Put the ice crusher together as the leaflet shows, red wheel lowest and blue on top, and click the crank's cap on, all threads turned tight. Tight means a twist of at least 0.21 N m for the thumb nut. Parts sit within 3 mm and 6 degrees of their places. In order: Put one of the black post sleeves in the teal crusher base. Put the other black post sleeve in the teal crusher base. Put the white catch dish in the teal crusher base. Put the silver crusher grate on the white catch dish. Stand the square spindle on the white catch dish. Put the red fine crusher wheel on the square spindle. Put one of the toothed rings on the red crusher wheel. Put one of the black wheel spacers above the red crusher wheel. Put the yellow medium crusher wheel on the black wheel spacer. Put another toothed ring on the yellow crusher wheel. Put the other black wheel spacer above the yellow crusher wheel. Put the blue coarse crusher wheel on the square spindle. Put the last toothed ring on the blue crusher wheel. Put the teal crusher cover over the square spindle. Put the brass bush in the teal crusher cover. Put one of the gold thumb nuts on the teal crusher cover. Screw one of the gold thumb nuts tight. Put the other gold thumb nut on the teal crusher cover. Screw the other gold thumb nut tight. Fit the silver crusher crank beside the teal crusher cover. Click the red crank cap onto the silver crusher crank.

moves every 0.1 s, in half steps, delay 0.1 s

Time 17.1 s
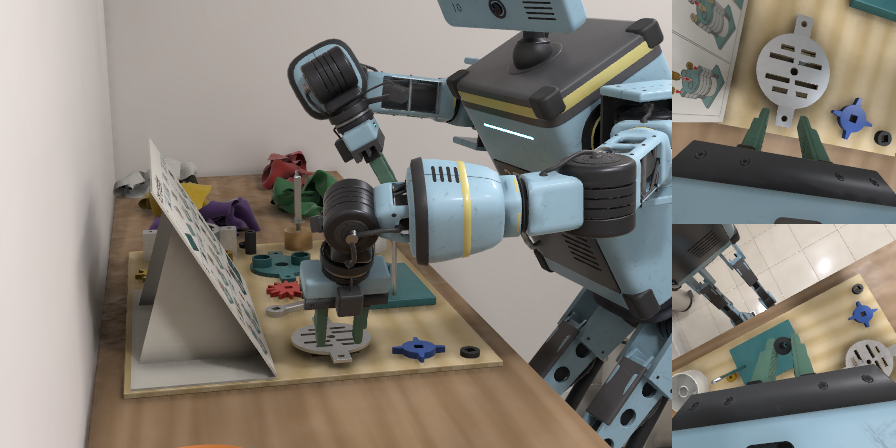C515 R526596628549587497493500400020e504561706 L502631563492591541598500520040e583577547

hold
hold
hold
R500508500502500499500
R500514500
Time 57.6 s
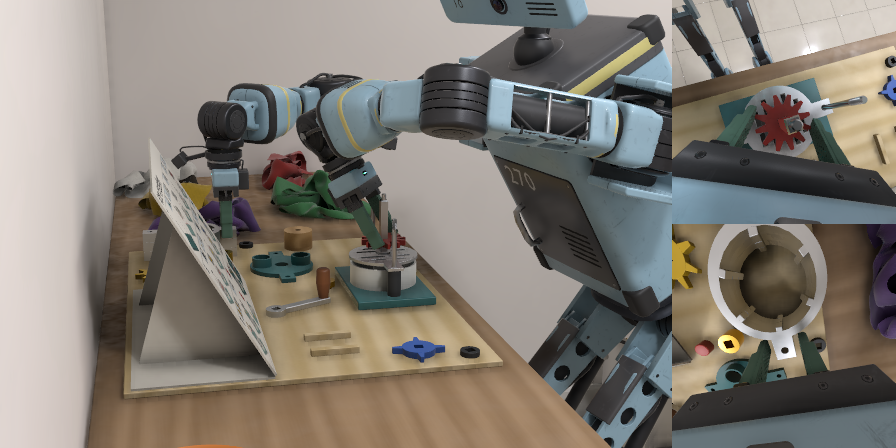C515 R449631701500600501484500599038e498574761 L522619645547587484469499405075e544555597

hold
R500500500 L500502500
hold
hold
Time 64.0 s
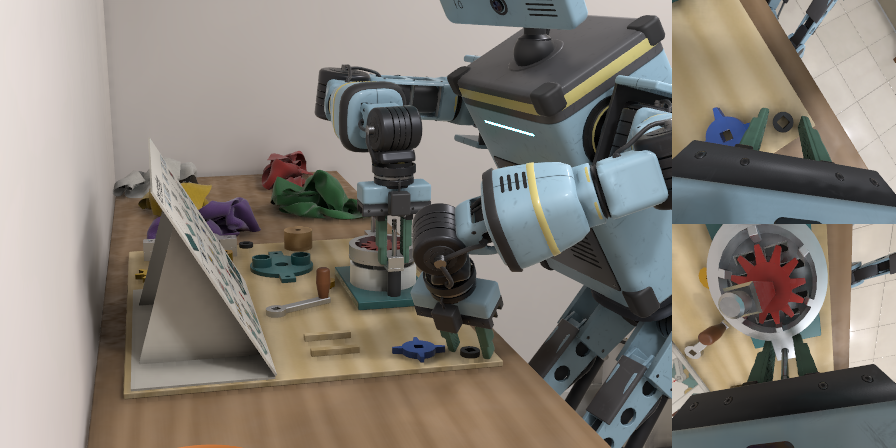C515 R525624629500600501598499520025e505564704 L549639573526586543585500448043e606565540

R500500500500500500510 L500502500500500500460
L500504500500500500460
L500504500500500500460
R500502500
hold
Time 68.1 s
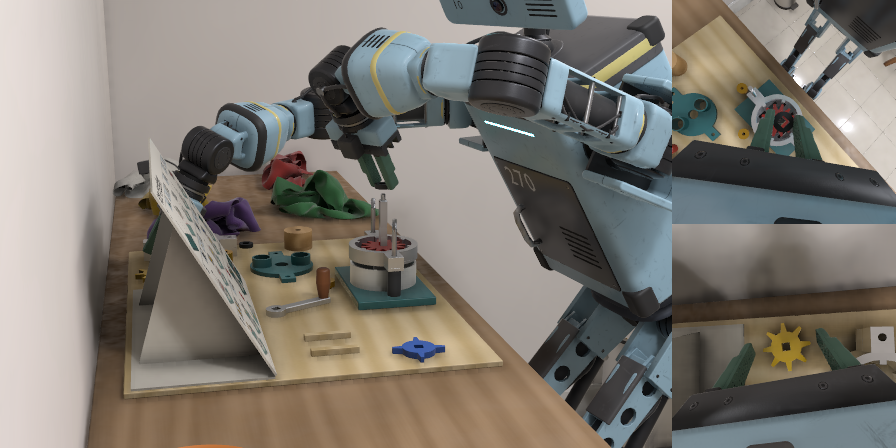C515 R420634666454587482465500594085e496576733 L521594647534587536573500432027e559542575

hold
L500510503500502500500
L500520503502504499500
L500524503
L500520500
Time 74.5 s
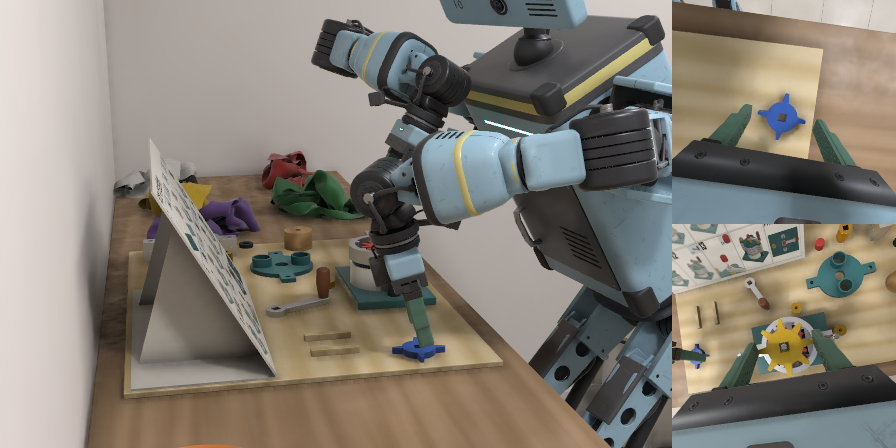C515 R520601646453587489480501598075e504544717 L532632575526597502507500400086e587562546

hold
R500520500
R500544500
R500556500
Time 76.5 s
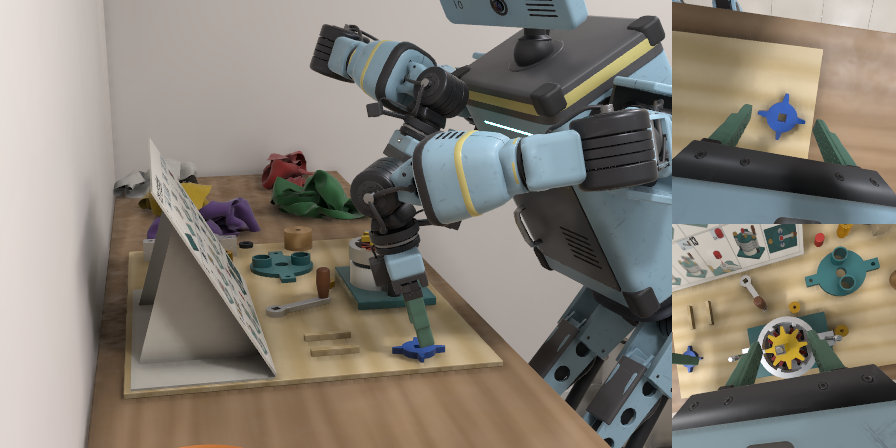C515 R519604648453587490480501598056e504546717 L532632575526597502507500400086e587562546

R429482556504500482500
R413510568504502479500e478526604
R404524575504502479500e484534605
R398530577504502479500e490540600
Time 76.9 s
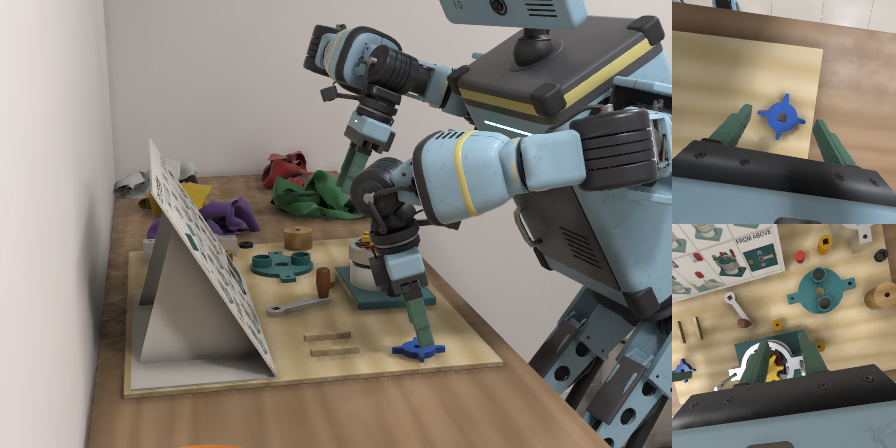C515 R502601660464593493481501598040e500547735 L532632575526597502507500400086e587562546

R399532579504502479500e497538590
R401532577504502482500
R401528577504502482500
R401528577504502479500
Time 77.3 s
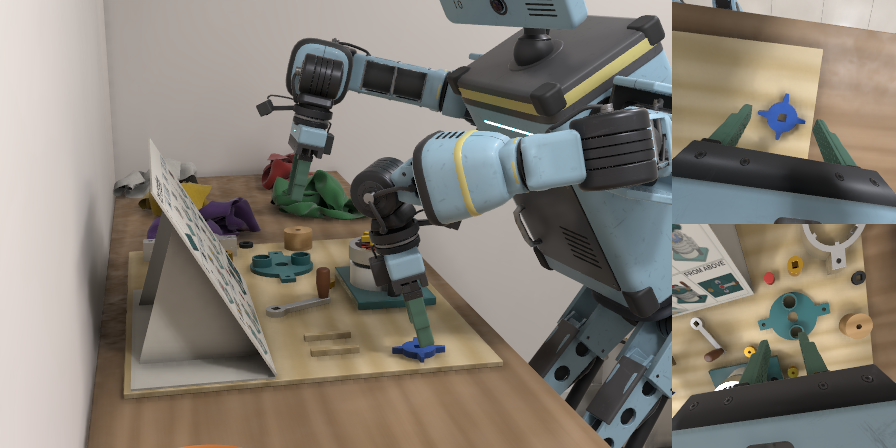C515 R480608677479598496483500598040e499555755 L532632575526597502507500400086e587562546

R399528579504502479500
R401530577504500482500e502518519
R405532574504500482500
R425544557502502486500
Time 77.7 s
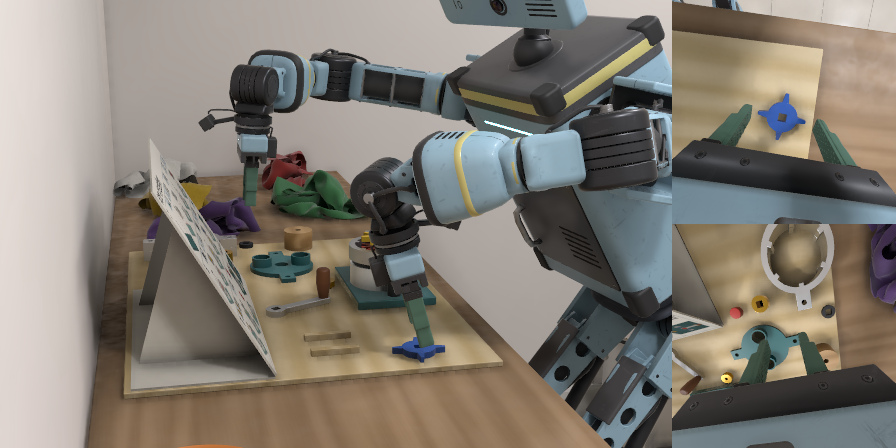C515 R459614694494600499484500599040e500562762 L532633575526597502507500400086e587562546

R450556537501502492500
R476556518
R491544504
R497526500501500502500
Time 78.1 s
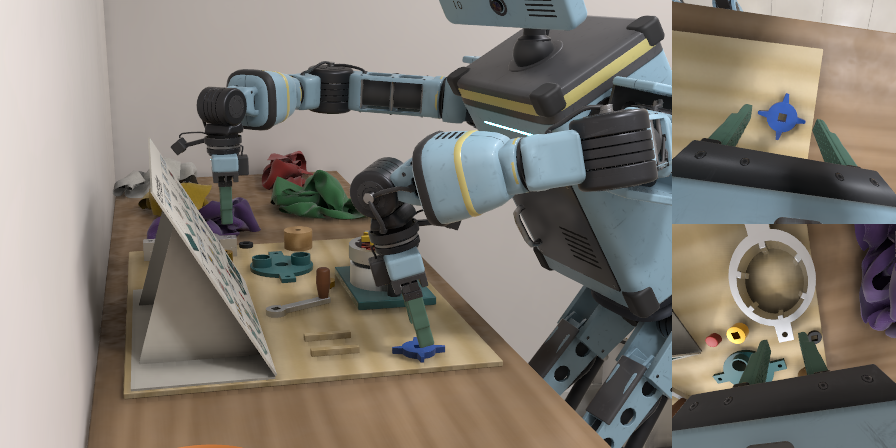C515 R449626701501600500485500599040e499568761 L532632575526597502507500400086e587562546

R499512498
hold
hold
hold
R501516502
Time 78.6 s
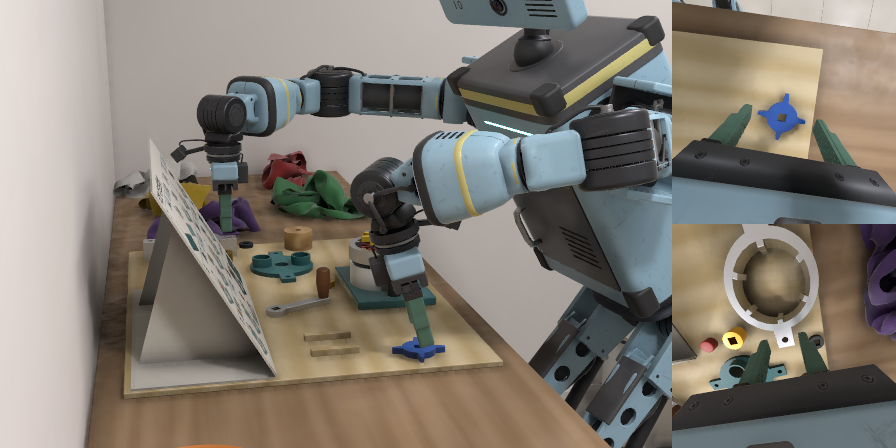C515 R449628701500600500485500599040e498569760 L532632575526597502507500400086e587562546

R501530502
R500534500e499508498
R499526498
R500516500
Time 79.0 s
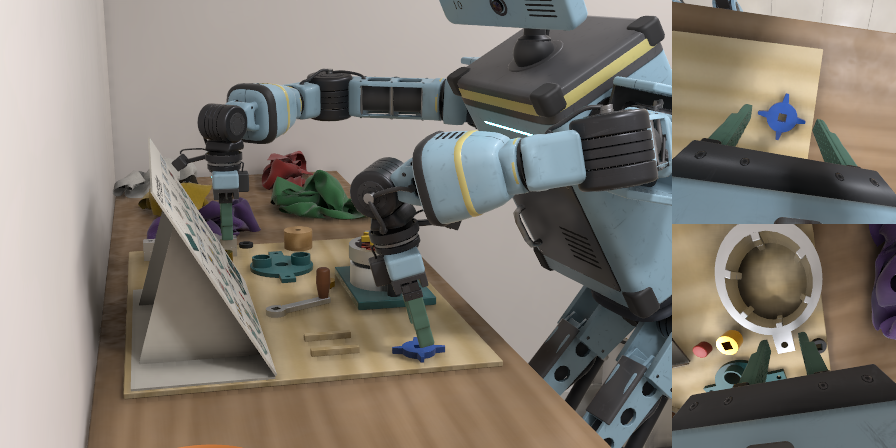C515 R449633701501600500485500599040e498571760 L532633575526597502507500400086e587563546

R500510500
R500506500
hold
hold
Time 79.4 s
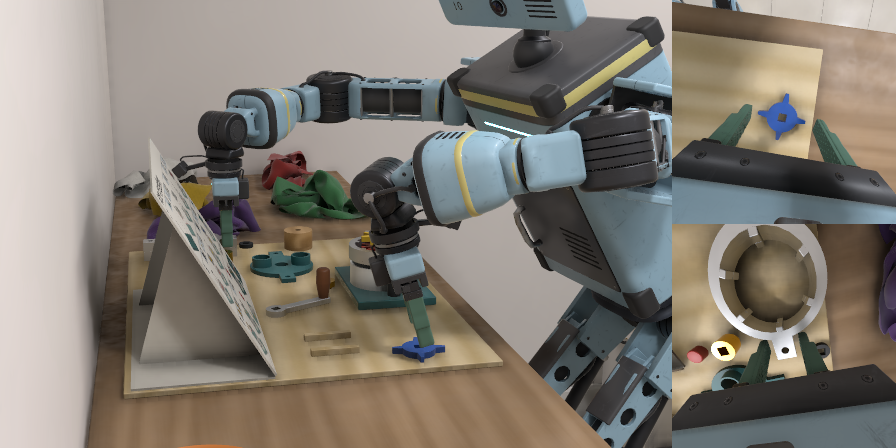C515 R449636701500600500485500599040e498572760 L532632575526597502507500400086e587563546

R500500500500500500460
hold
hold
hold
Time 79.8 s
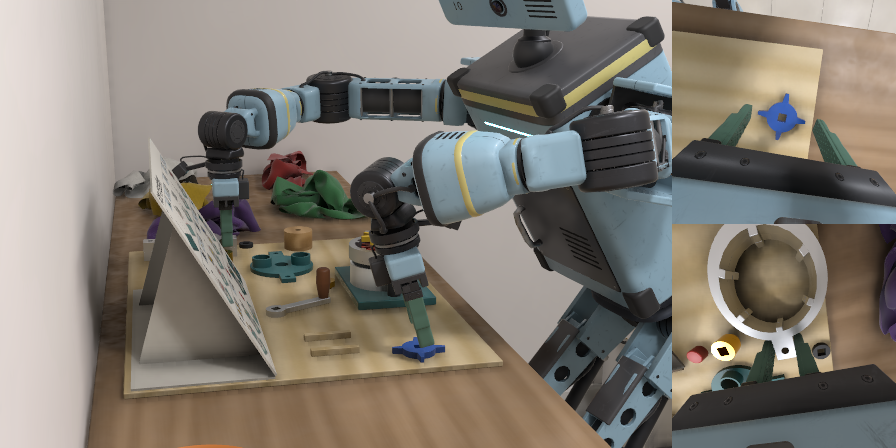C515 R449636701500600500485500599025e498572760 L532632575526597502507500400086e587563546

hold
hold
R515478486502508499500
R533456470500518500500
R556444445500532503500
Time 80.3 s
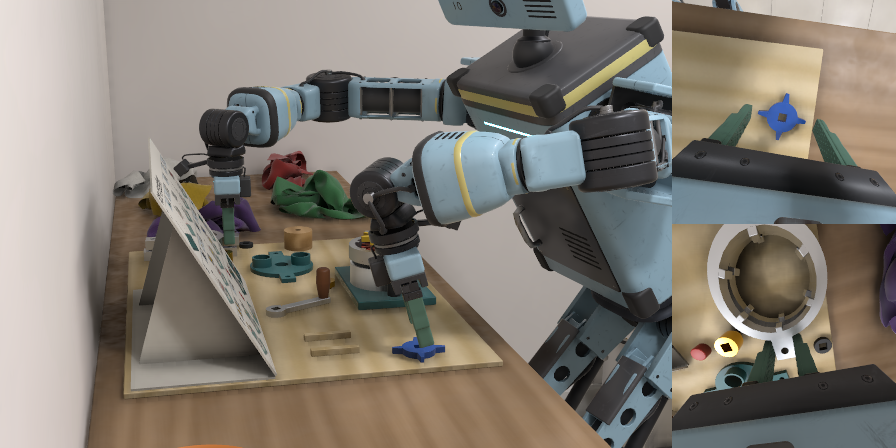C515 R451633699501600501489499599025e498571760 L531632575526597502507500400086e587563546

R579444425500544500500e498470481
R589446415500550500500e496466468
R591448414500552500500e495468456
R591450414500552500500e496466448
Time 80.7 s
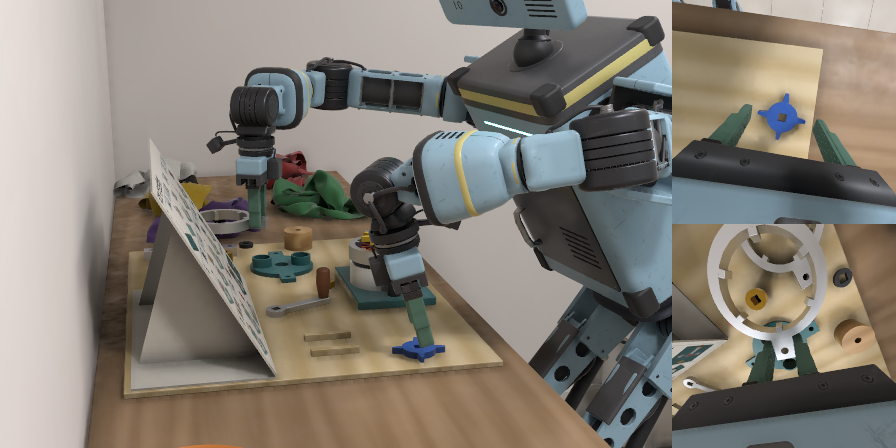C515 R468621684500600501522499597025e498565756 L532633575526597502507500400086e587562546

R589446413500552500500
R591448414500552500500
R591448414500552500500
R591448414500550500500e511456422
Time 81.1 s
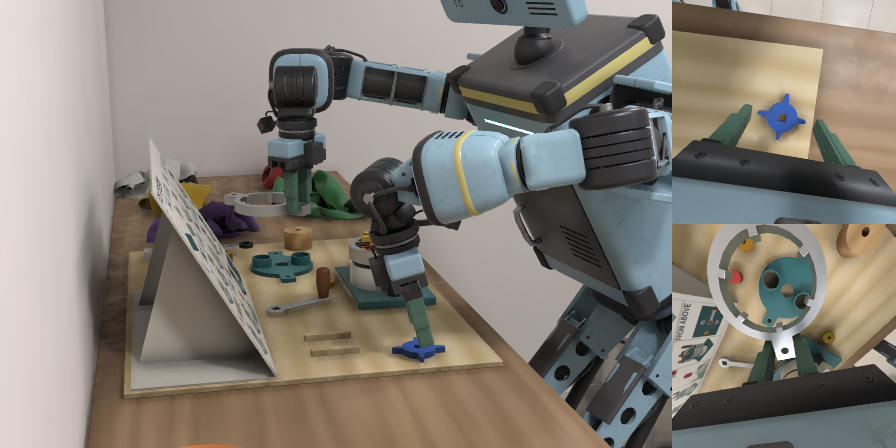C515 R488610665500600501558499581025e497558743 L532633575526597502507500400086e587562546

R591448414500550500500
R591448414500552500500
R591448414498552501500
R589450415498552501500e538456411
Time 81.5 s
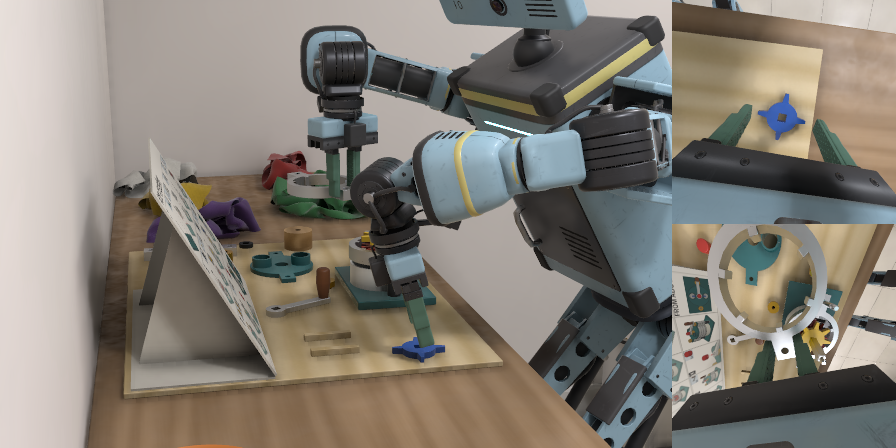C515 R507599646501600501585499553025e500549725 L532632575526597502507500400086e587562546

R584456419500550500500e545456414
R565486436500538500500e537474432
R543518458500526500500
R520536480
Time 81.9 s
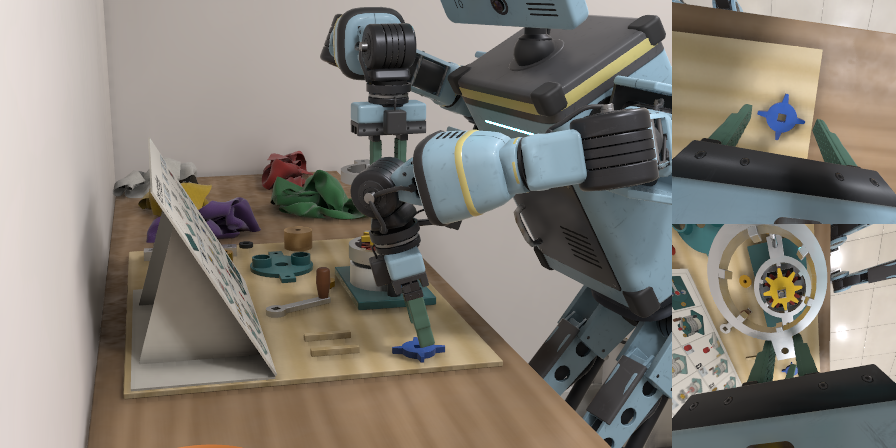C515 R524593631500600501597500523025e509541708 L532632575526597502507500400086e587562546

R506538495
R500526500500500500500
R498510501
hold
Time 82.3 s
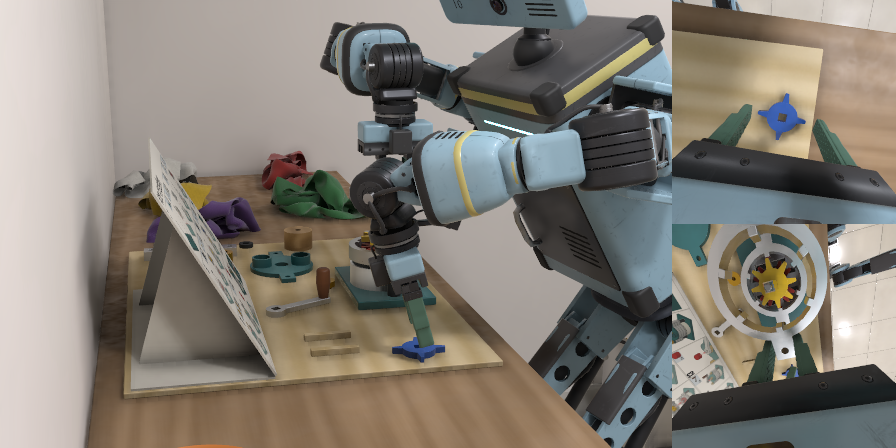C515 R525600629500600500598500520025e509545705 L532632575526597502507500400086e587562546

hold
R500500500
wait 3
R498512501
R497524502
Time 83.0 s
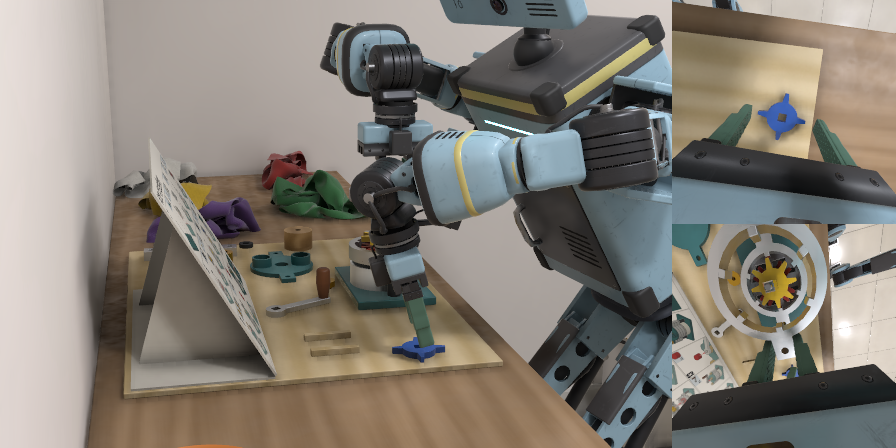C515 R525600629500600500598500520025e509545705 L532632575526597502507500400086e587562546

R498526501
R500518500501502502500
R503514500505502506500
R503514500506500511500
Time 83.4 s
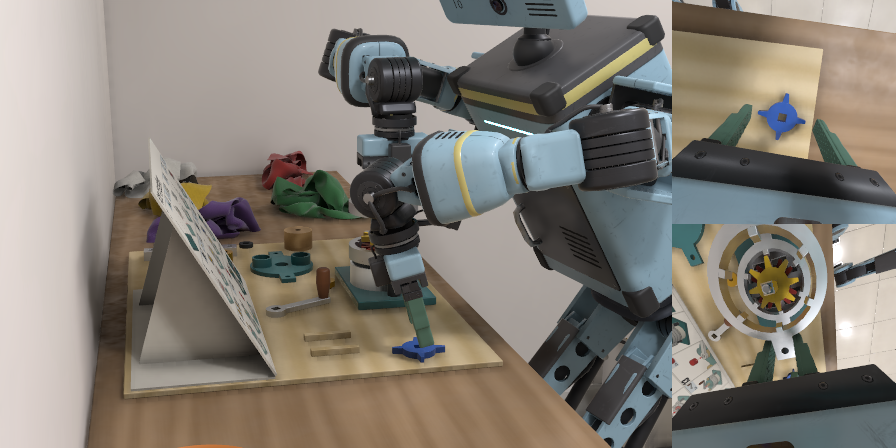C515 R525605629499600501598500519025e508547705 L532632575526597502507500400086e587562546

R503510500504500509500
R502504499502502503500
R503500500
hold
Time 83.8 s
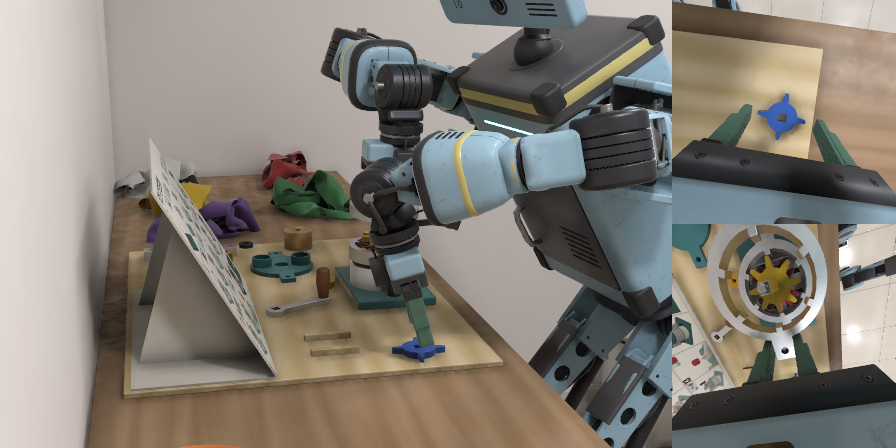C515 R525607629494600503598505520025e509547702 L532632575526597502507500400086e587562546

hold
R503502500
R503506500
R503512500
R503516500
R501510502498502494500
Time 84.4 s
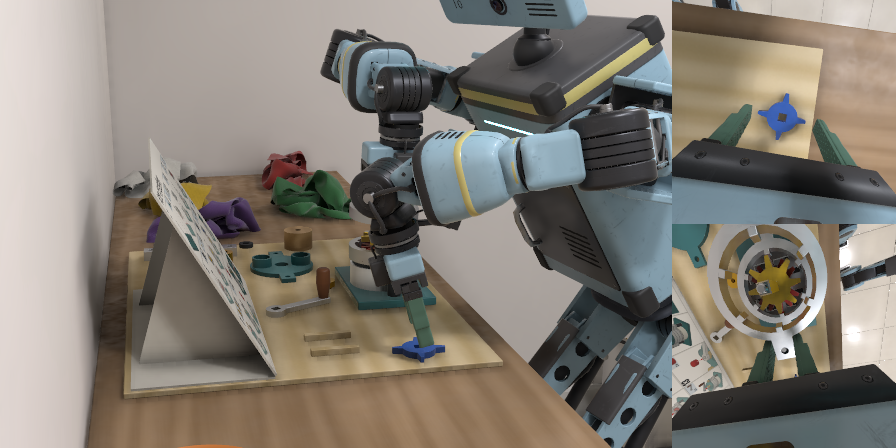C515 R525609629494600503598505520025e509548702 L531632575526597502507500400086e587562546

R500504500496502488500e490506517
hold
R498500501499500496500
hold
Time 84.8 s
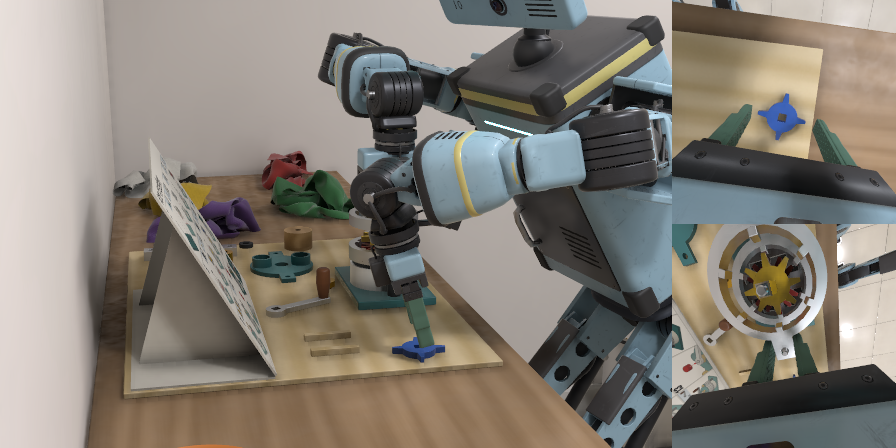C515 R525610629500600501598500519025e508549704 L532633575526597502507500400086e587562546

hold
R500498500501500502500
hold
R500502500
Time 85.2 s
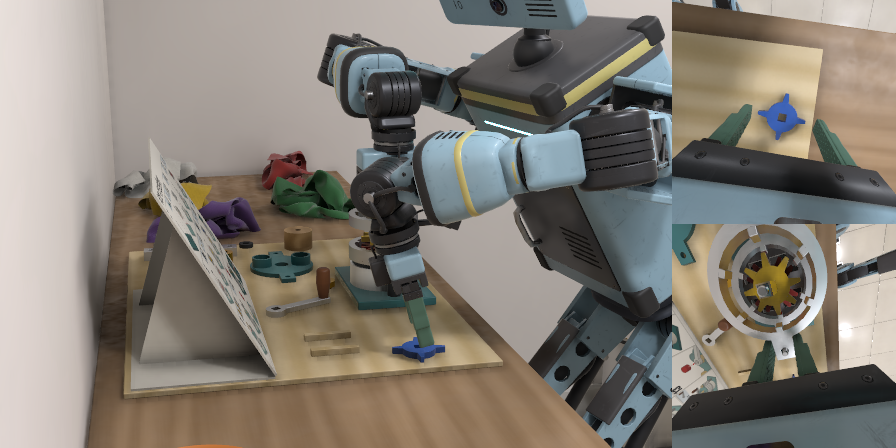C515 R525610629501600501598499519025e507549704 L532632575526597502507500400086e587562546

R500518500
R501534502
R501536502
R500528500
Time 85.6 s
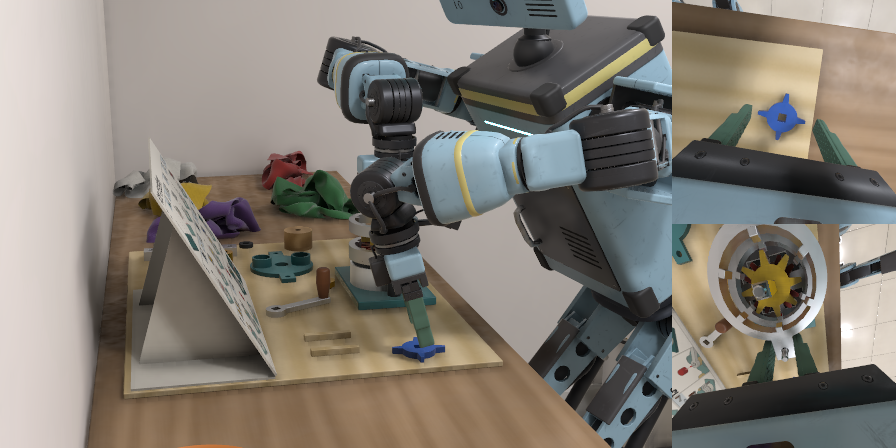C515 R525614629500600501598500520025e507551704 L532632575526597502507500400086e587562546

R500518500
R500512500500500500510
R500506500
R498504501
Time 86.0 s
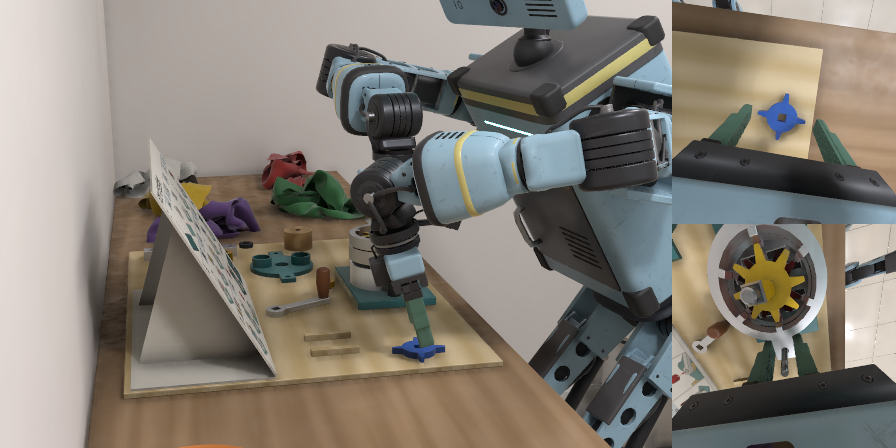C515 R525619629500600500598500520031e506554704 L532632575526597502507500400086e587562546

hold
R500500500
hold
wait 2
R501466502
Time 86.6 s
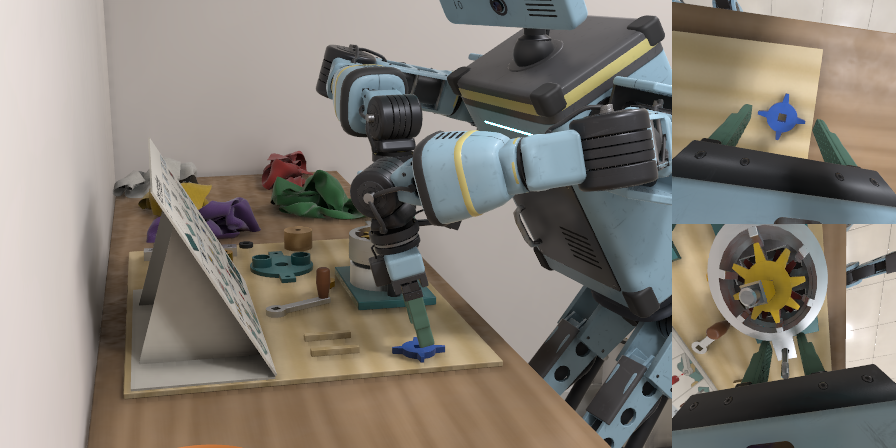C515 R525619629500600501598500519035e506554704 L532632575526597502507500400086e587562546

R501430502e508462507
R498402504e512448509
R494394509500498500506e511448514
R482414526503494500500e505456524
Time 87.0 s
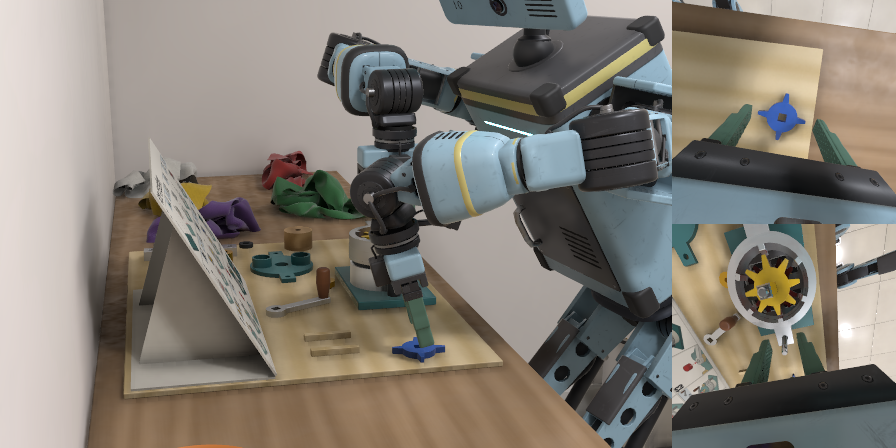C515 R525606630500600501598500519035e508548705 L532632575526597502507500400086e587562546

R465446546507488502500
R445486569511482504500
R431514587515476506500
R423532598518474507500e473514570
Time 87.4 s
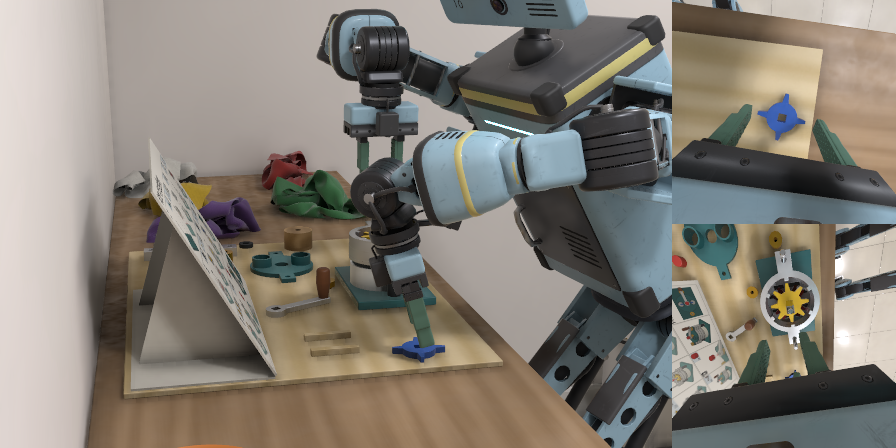C515 R518594639498600505596501528041e506542713 L532633575526597502507500400086e587562546

R421538602518474507500e478510574
R421538602518474507500
R420538600518474507500
R419538601516474508500
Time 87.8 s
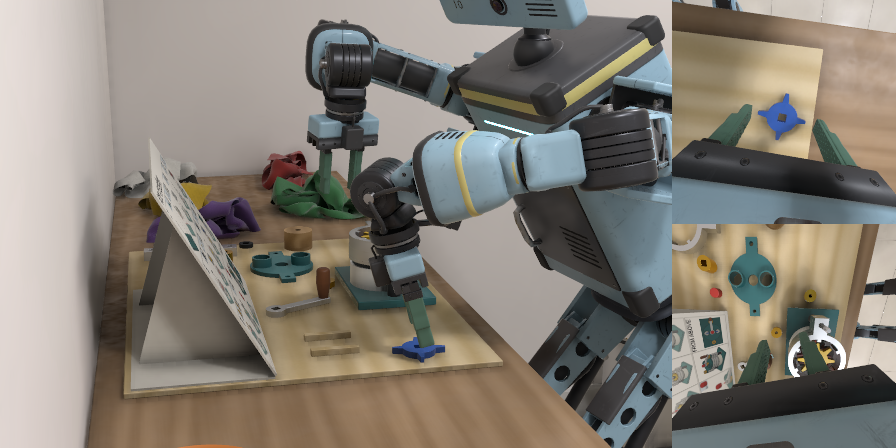C515 R501601661491598516589501546041e501545730 L532633575526597502507500400086e587562546

R419538601516474511500e495512579
R420538600514476512500
R419536599512476513500
R419538599512474513500
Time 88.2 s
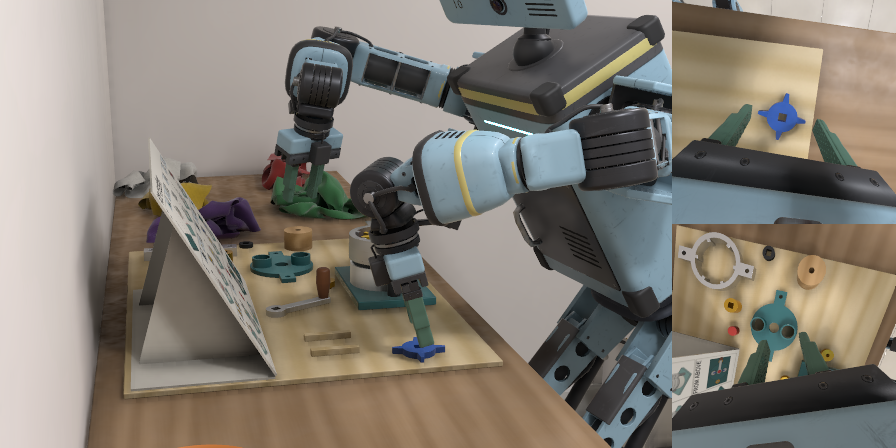C515 R483610683480595524578500563041e499549747 L532632575526597502507500400086e587562546

R419536599512474513500e512516579
R419538599512474513500e515514574
R424540592512476513500
R441552572510480510500
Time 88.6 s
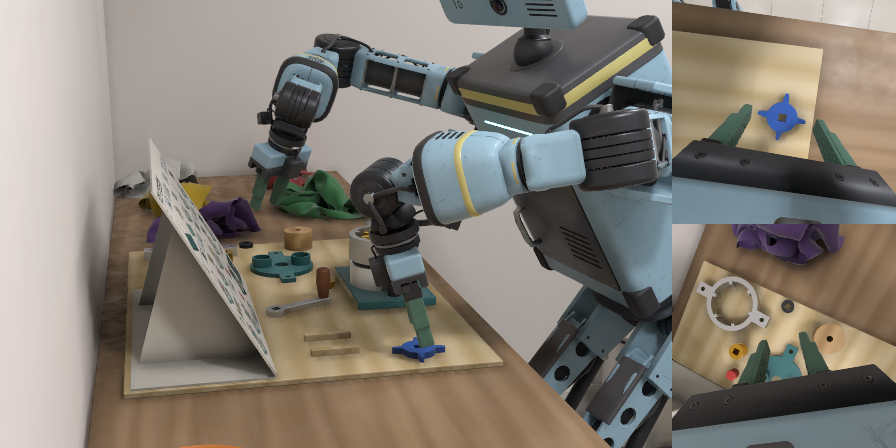C515 R465618705466590527564501577041e502554764 L532632575526597502507500400086e587562546

R462560546506488508500
R481556522502494503500
R493544508
R498526501
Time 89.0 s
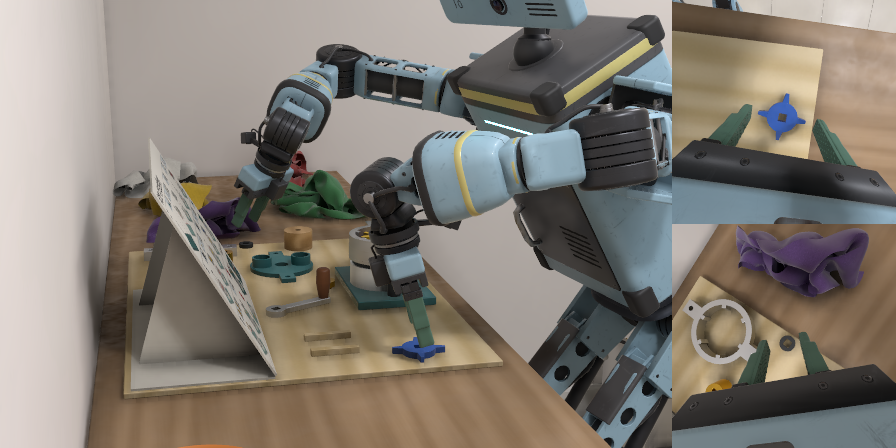C515 R456630716459587528555499583041e503560771 L532632575526597502507500400086e587562546

R499512498
hold
hold
hold
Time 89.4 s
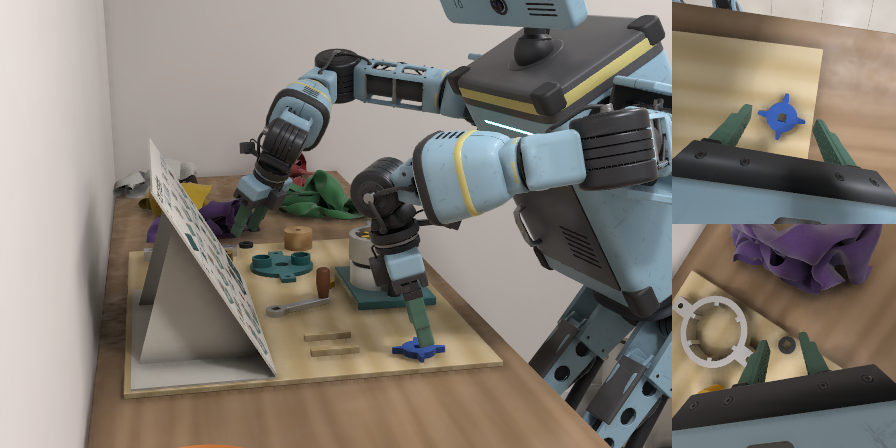C515 R456634716459587528555499583041e502562771 L532632575526597502507500400086e587562546

R500522500501500502500
R498540501e494512489
R498536501
R499516498
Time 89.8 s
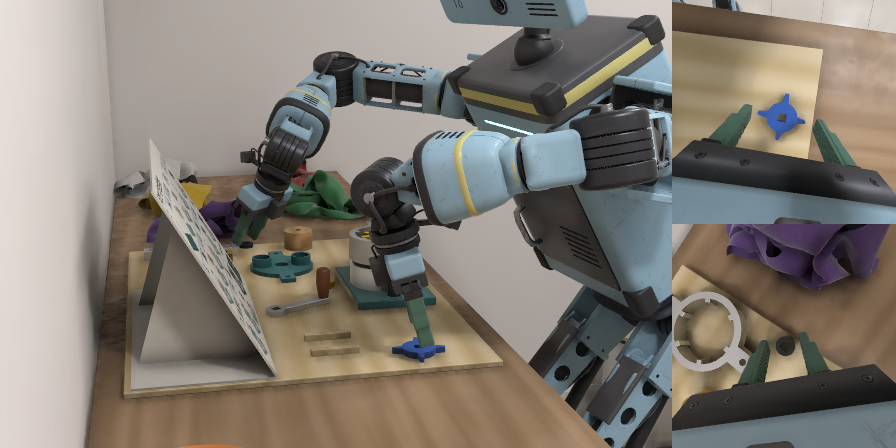C515 R456639716459586528555499583041e502563770 L532632575526597502507500400086e587562546

hold
hold
R500500500500502500460
R500500500500502500460
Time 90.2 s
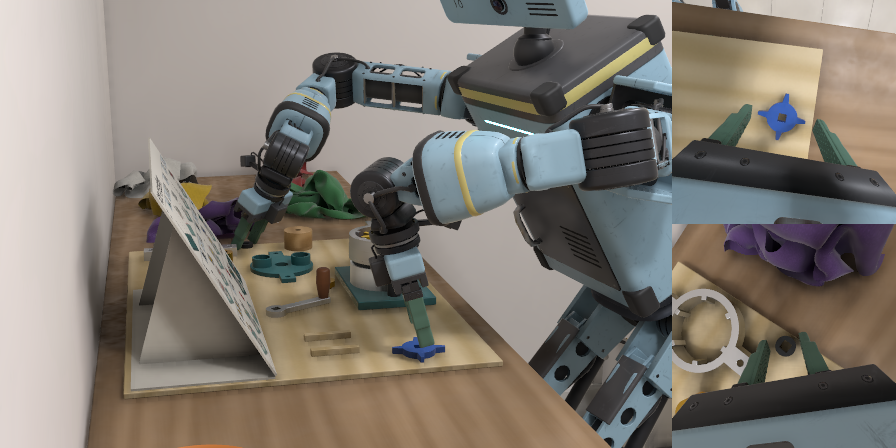C515 R456640716459586528556499583039e502564769 L532632575526597502507500400086e587562546

R500502500500500500468
hold
hold
hold
R510478487500490500500
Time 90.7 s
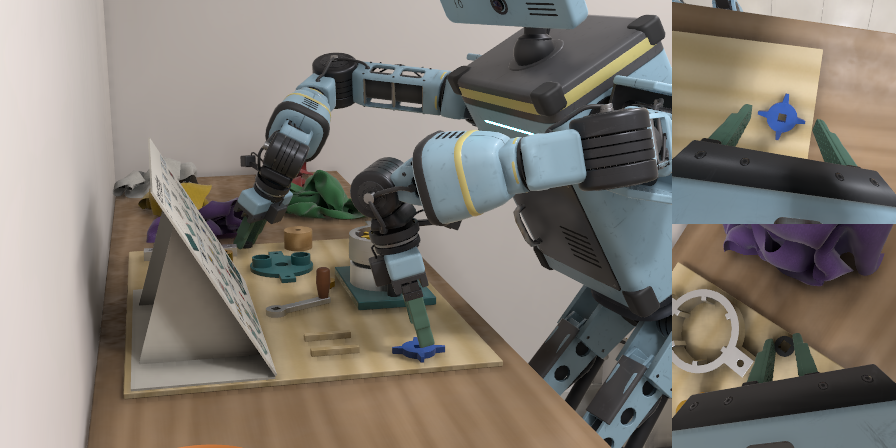C515 R456640716459586529556499583026e501564769 L532632575526597502507500400086e587562546

R527454470500478500500
R550440443498462501500
R570442420500448500500e503462490
R579442408500440500500
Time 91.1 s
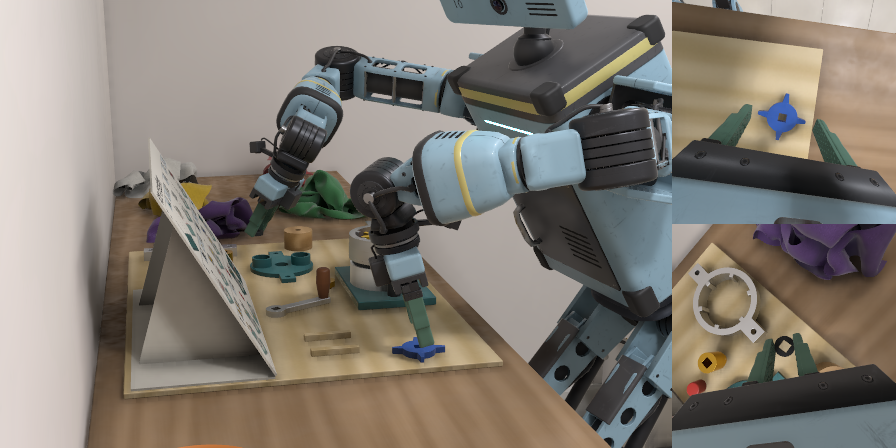C515 R464630707453586518537500593026e502560770 L532632575526597502507500400086e587562546

R579442405499440498500
R580442407499440498500
R583442407500438500500e499464466
R585442406500438500500e501456462
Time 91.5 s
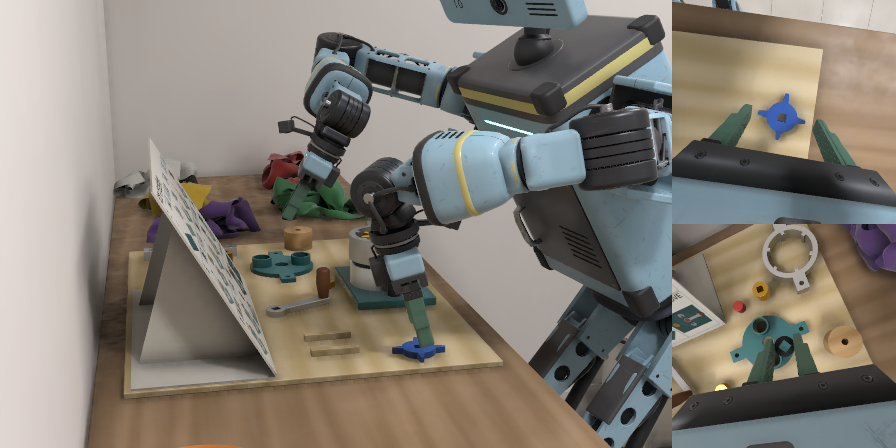C515 R481618687450587496492500600026e502553765 L532632575526597502507500400086e587562546

R584442409500440500500
R584442409500440497500
R587442409500438497500
R587440409499438498500
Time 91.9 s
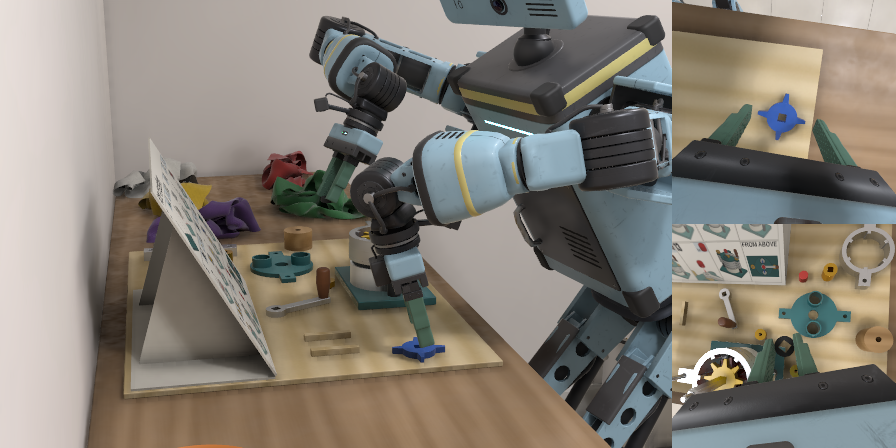C515 R500605667457587474448500586026e502544756 L532632575526597502507500400086e587562546

R587442412499440498500e506470448
R579448418500444500500e508472447
R568460431500450500500e504484452
R542490459499470498500e498500471
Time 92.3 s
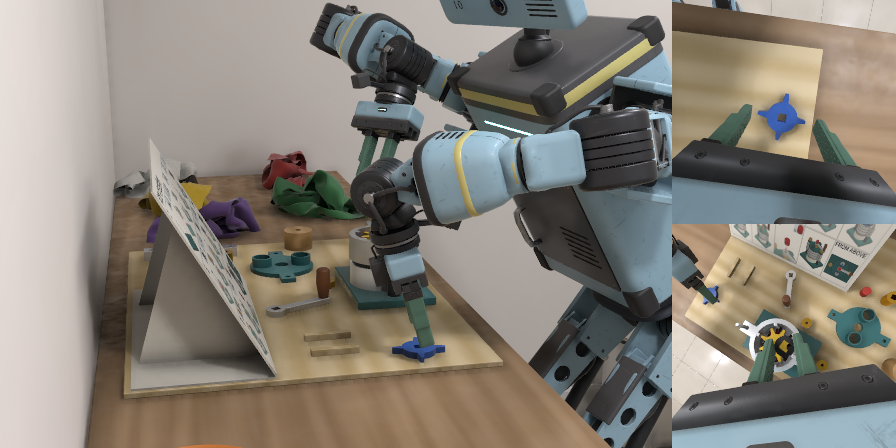C515 R518593649472587459417500555026e504538744 L532632575526597502507500400086e587562546

R515518484
R502522496
R500510500
R498504501500500500500
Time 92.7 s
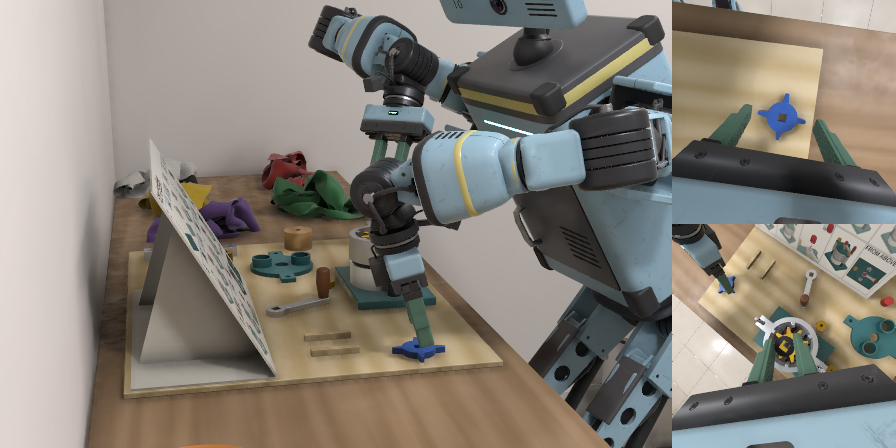C515 R522595645477587456412501548026e503539739 L532632575526597502507500400086e587562546

hold
hold
hold
R497510500500502500500
R497520500501506502500
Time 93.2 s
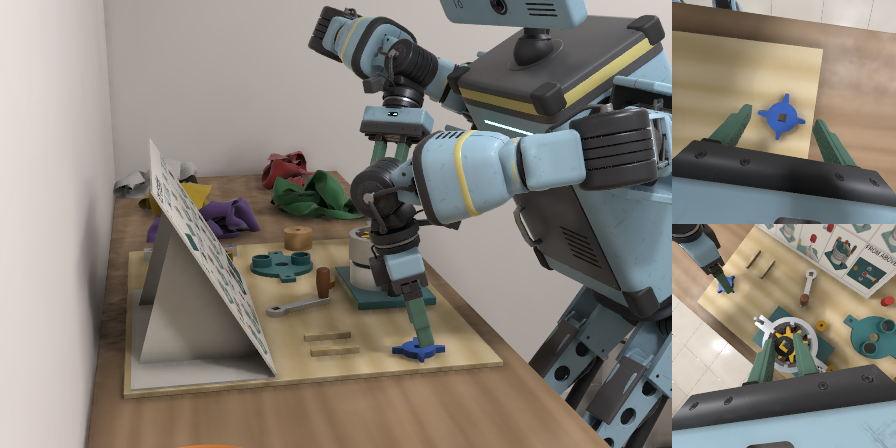C515 R521595645477587456412501548026e503539740 L532632575526597502507500400086e587562546

R498524501
R498520501
R498516501
R500514500
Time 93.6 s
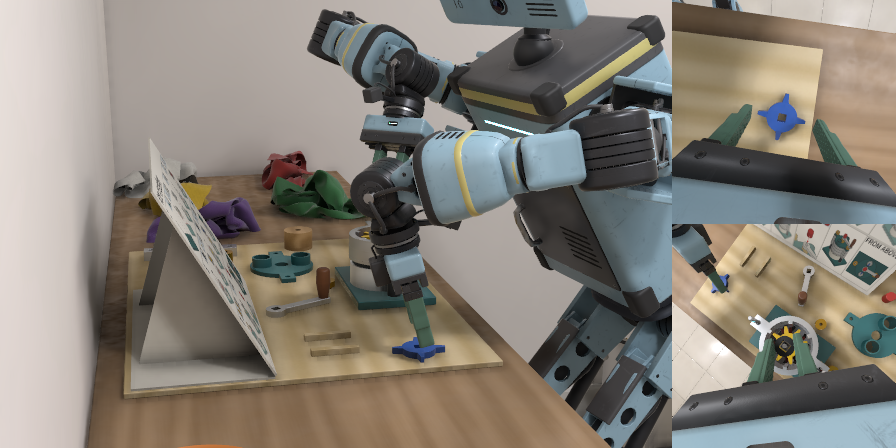C515 R521600645475587457413500550026e502541738 L532632575526597502507500400086e587562546

hold
hold
hold
R500528500 L501514502
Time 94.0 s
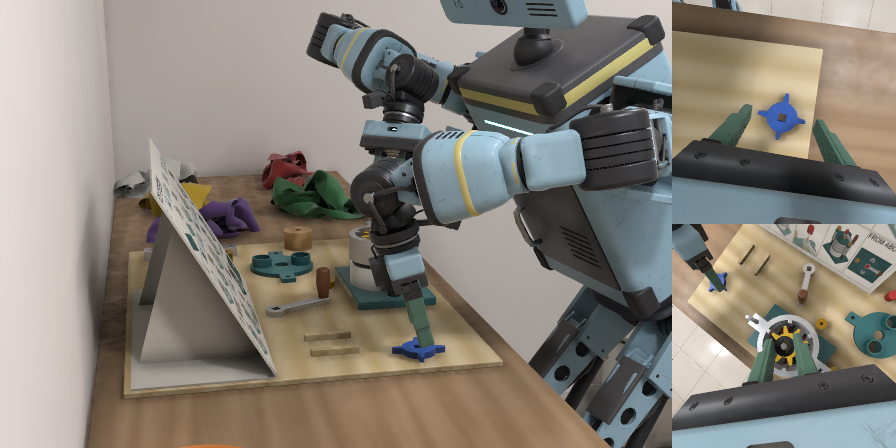C515 R521602645475587457413500550026e502542738 L532632575526597502507500400086e587562546

R500558500 L501528502
R500564500 L501532502
R500550500e493524490 L500526500
R500530500e496510495 L500516500
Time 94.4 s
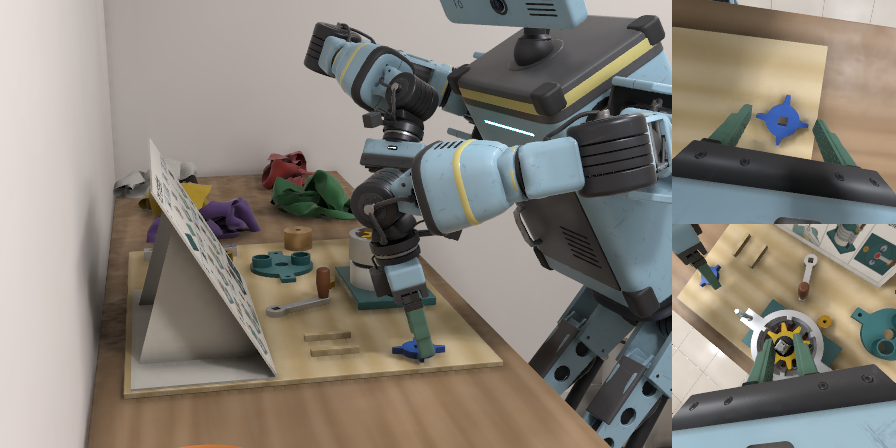C515 R521611645475587457413500550026e500547736 L532637575526597502507500400086e586564546

R500516500 L500510500
hold
hold
R500500500500500500511 L500502500500500500460
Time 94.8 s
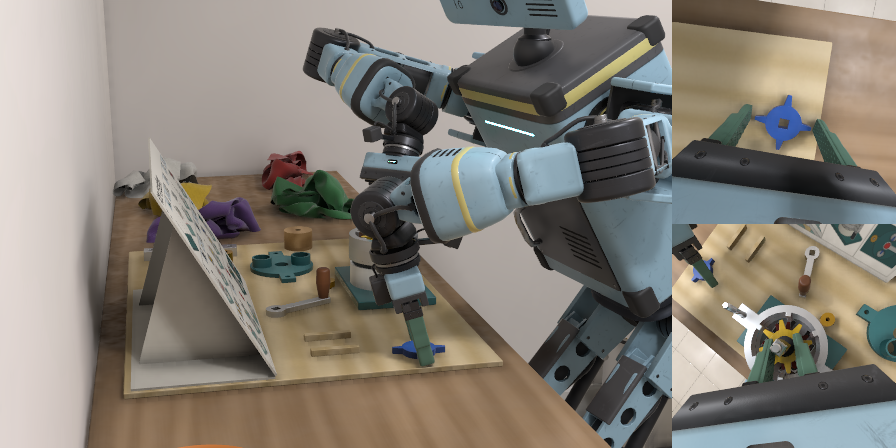C515 R521615645475587457413500550026e499549735 L532639575526597502507500400086e586565546

L500502500500500500460
R500502500 L500504500500500500460
L502504499500500500490
L502504499500500500490
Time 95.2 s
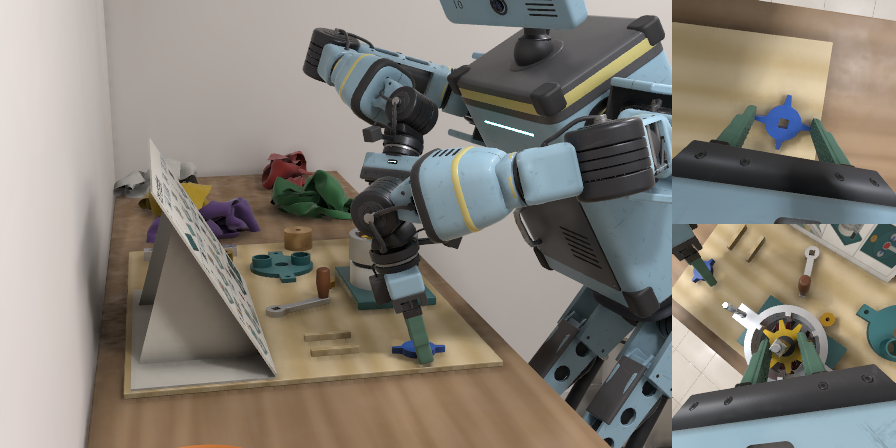C515 R521615645475587457413500550037e499549735 L532639575526597502507500400075e586565546

L502504499500500500490
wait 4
R500470500 L502470499
R500436500e506484508 L500434500e510466500
R498406501e517450522 L498400504e508452501
